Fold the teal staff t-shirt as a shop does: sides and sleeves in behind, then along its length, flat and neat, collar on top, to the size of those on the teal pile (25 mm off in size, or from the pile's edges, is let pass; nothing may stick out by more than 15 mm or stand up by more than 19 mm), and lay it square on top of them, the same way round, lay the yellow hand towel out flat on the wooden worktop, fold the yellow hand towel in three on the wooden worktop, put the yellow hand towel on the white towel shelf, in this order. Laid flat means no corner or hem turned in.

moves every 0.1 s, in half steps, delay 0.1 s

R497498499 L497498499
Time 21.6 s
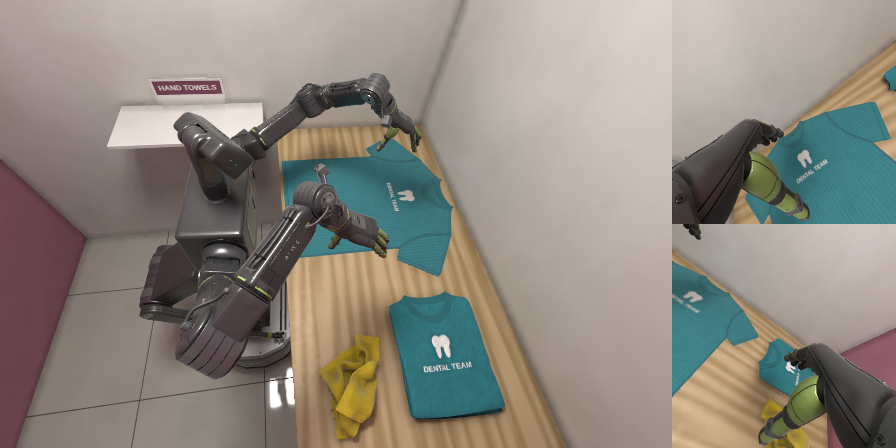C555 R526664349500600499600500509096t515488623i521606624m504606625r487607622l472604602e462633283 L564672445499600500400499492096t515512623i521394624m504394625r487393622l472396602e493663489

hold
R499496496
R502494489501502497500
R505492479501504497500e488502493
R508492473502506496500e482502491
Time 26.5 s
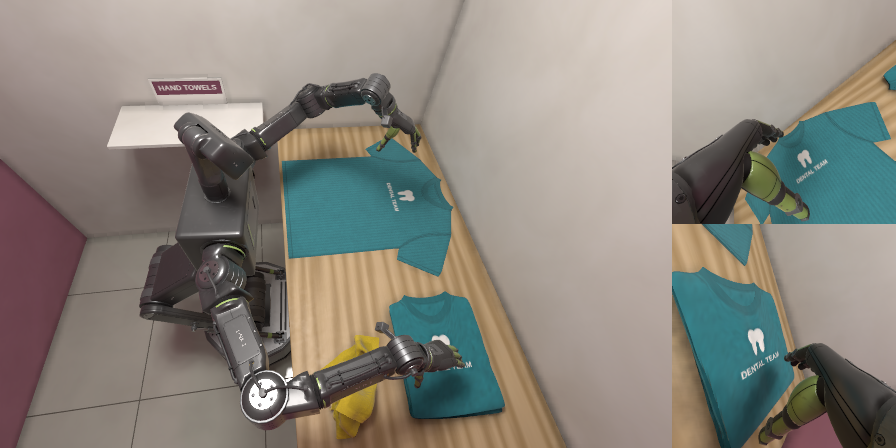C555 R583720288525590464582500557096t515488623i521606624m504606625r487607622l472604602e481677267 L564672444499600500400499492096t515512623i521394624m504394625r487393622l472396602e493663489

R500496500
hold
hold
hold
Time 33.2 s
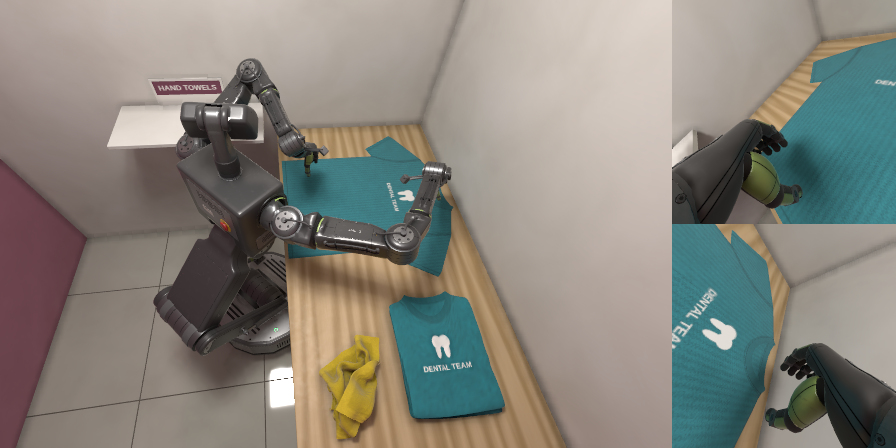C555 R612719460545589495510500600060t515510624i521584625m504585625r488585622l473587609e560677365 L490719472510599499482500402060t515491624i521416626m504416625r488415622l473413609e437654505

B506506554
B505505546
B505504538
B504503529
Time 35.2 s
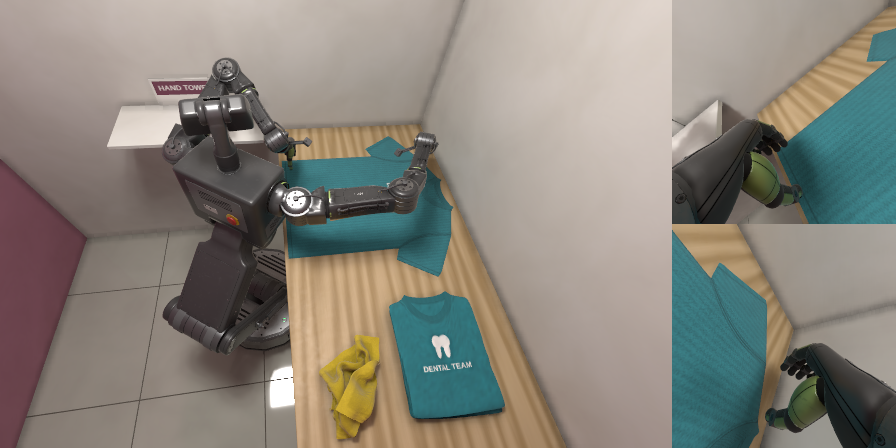C555 R614731500545589508491496600060t515510624i521584625m504585625r488585622l473587609e565682405 L474730483509600501499501400060t515491624i521416626m504416625r488415622l473413609e421659511

R525540515504498499500 L490542500
R521542513504498499500 L493544497500498500500
R517544510 L494546499501498502500
R513542505502500499500 L497542499e519524499
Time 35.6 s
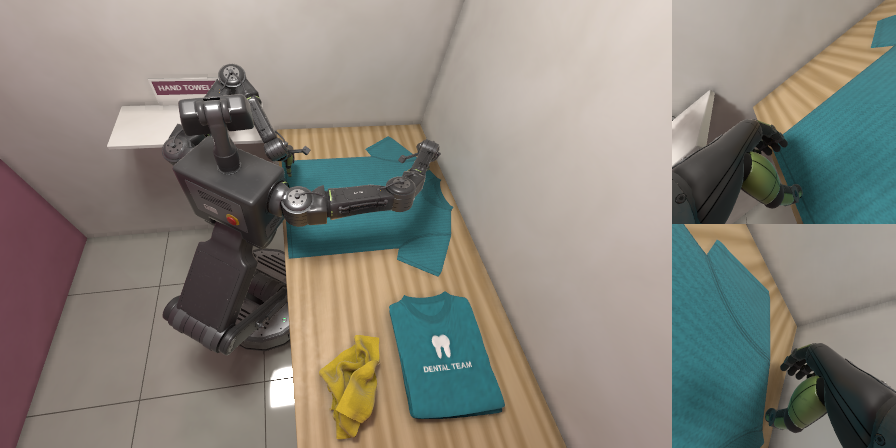C555 R619741503544589511490493599060t515510624i521584625m504585625r488585622l473587609e565688411 L472741483509600501501501400060t515491624i521416626m504416625r488415622l473413609e424665511

R508536504502500499500 L497536499e517516496
R504526502 L496528498
R503518501 L497520499
L497510499
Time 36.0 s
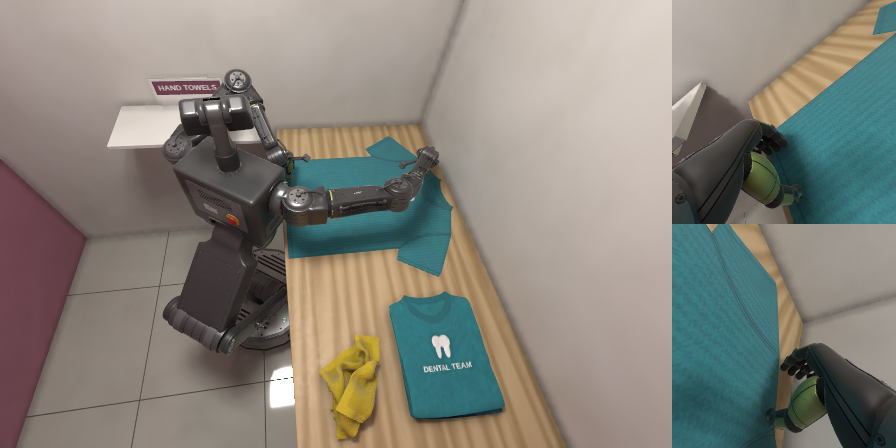C555 R621748504544589511490492599060t515510624i521584625m504585625r488585622l473587609e564692413 L472748483509600502501502400060t515491624i521416626m504416625r488415622l473413609e427669511

R496500501
hold
L499498498
hold
R497500499 L497500499
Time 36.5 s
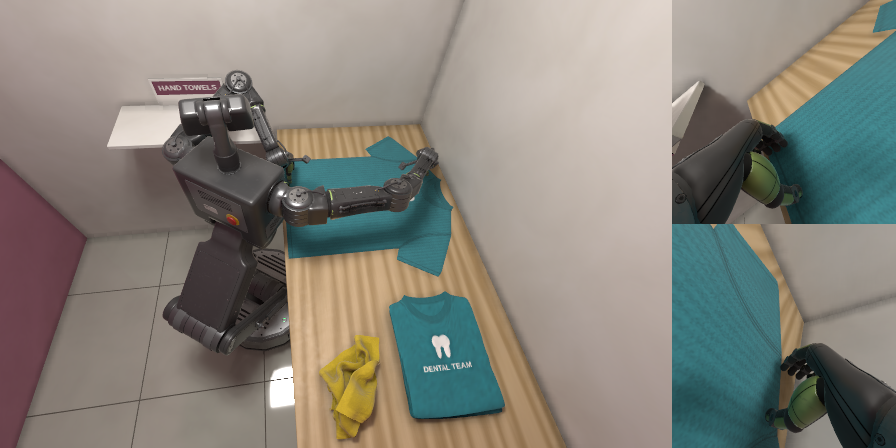C555 R621748504544589511490492599060t515510624i521584625m504585625r488585622l473587609e564692414 L472748483509600502501502400060t515491624i521416626m504416625r488415622l473413609e427669511

R497502499 L497504499
R497502499 L497504499
R496502498 L497504499
R496504498 L497504499
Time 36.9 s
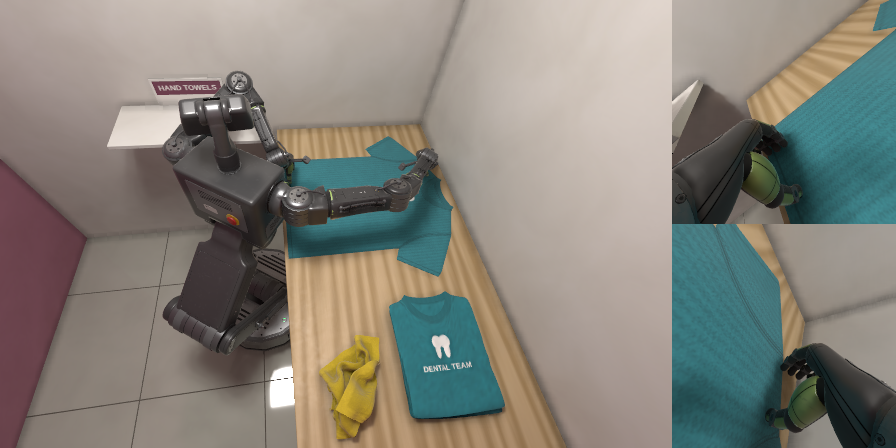C555 R621750504544589511490492599060t515510624i521584625m504585625r488585622l473587609e564693414 L472749483509600502501501400060t515491624i521416626m504416625r488415622l473413609e427670511

R499504498 L499504498
R497504499 L499504498
R496506498 L497504499
R498506497 L498504501
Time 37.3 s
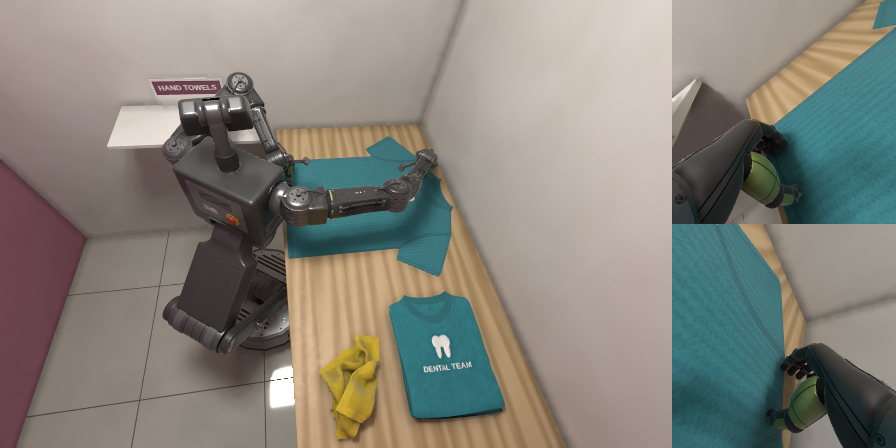C555 R621750505545589511490492599060t514509624i521584625m504585625r488585622l473587609e564693414 L472750483509600502501502400060t515491624i521416626m504416625r488415622l473413609e428671511

L500504500
R499506498t502500500 L499504498
Rt503500500 L499504498
hold
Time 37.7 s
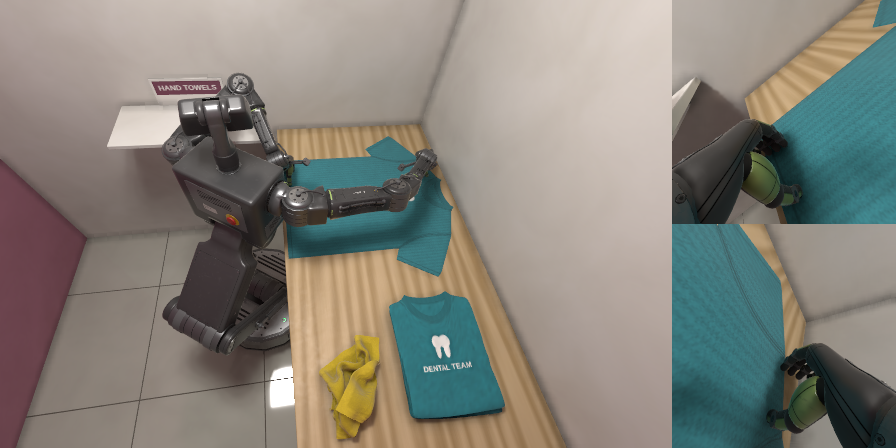C555 R621750505545589511490493599061t513509624i521584625m504585625r488585622l473587609e564694414 L472751483509600502501502400060t515490624i521416626m504416625r488415622l473413609e428672511

L497502499
Rt504501501
Lt501500500
Rt505501501
R499506496498500501500 Lt501501500
R501508497497500499500 L497504499
R499508498494500499500
Rt505501500
